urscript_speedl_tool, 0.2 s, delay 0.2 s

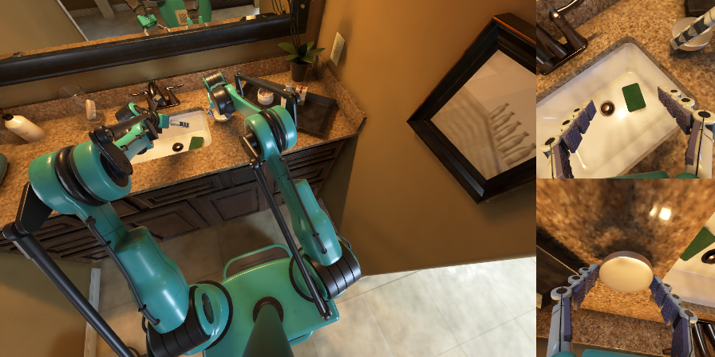R -222 720 749, -12 92 38, -95 1 -32, 85. L -410 684 641, 11 78 61, 99 -2 -15, 101. Camera 1662, 0 88 47, 100 0 0

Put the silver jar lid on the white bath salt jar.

speedl(in_tool([0.127, -0.121, -0.117, -0.21, 0.01, -0.52]), a=5) # right
rq_move(101) # right
speedl(in_tool([0.091, 0.190, 0.077, -0.12, 0.19, 0.09]), a=5) # left
rq_move(34) # left
